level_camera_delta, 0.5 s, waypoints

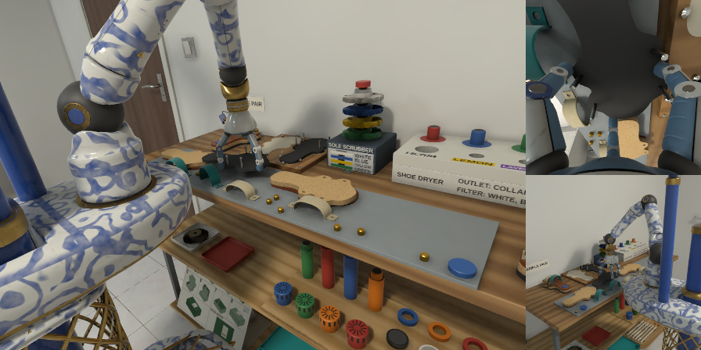R -84 317 847, 0 100 0, 99 0 14, 122, tips 0 -69 148, 60 34 147, -59 34 147. Base. Camera 370, -4 40 92, 99 10 0

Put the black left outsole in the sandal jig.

R501492565500437500485t500520501i471484500m529484500
